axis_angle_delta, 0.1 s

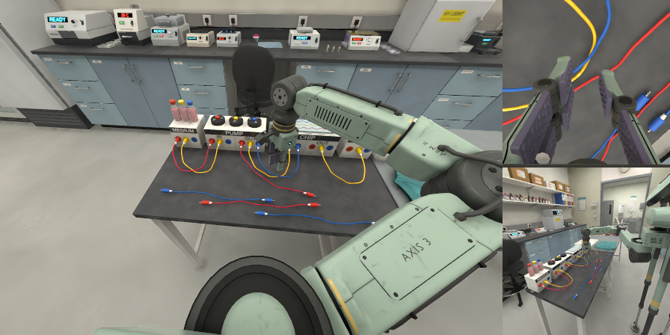R 657 -49 85, 0 0 -100, -89 -46 0, 24. Base. Head 5 47. Camera 235 7 509, 68 6 -73, 9 -100 0

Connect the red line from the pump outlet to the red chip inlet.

position: -1.8 -2.9 0.0; rotation: 0.00 0.05 -1.00 10.0
base: 0.0 0.0 0.0
